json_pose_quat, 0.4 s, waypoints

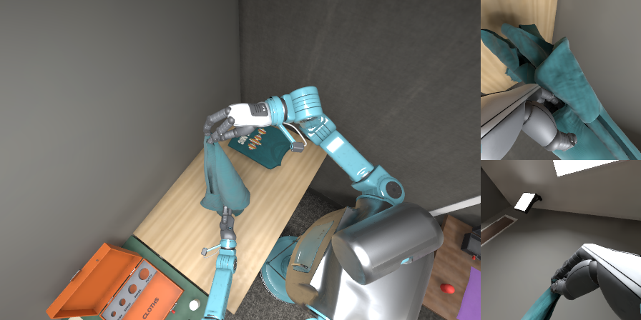R 489 18 920, 56 60 -58, 39 43 82, 0, tips 13 35 125, 21 48 125, 2 52 125. L 465 51 481, 33 -58 74, -37 64 67, 48, tips 15 -15 124, 21 -78 125, 4 -78 125. Base. Camera 279 205 1385, 25 -34 -91, -83 -55 -2
{"right": {"position": [0.489, 0.018, 0.920], "rotation": [0.170, 0.324, 0.827, 0.427], "gripper": 0.000, "thumb": [0.013, 0.035, 0.125], "index": [0.021, 0.048, 0.125], "middle": [0.002, 0.052, 0.125]}, "left": {"position": [0.465, 0.051, 0.481], "rotation": [0.901, 0.348, 0.093, 0.240], "gripper": 0.048, "thumb": [0.015, -0.015, 0.124], "index": [0.021, -0.078, 0.125], "middle": [0.004, -0.078, 0.125]}, "base": [0.000, 0.000, 0.000]}

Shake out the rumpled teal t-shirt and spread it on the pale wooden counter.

{"right": {"position": [0.489, 0.017, 0.921], "rotation": [0.170, 0.323, 0.827, 0.427], "thumb": [0.021, 0.079, 0.100], "index": [0.018, 0.021, 0.109], "middle": [0.005, 0.037, 0.117]}, "left": {"gripper": 0.034, "thumb": [0.015, -0.022, 0.124], "index": [0.021, -0.071, 0.125], "middle": [0.004, -0.070, 0.125]}}
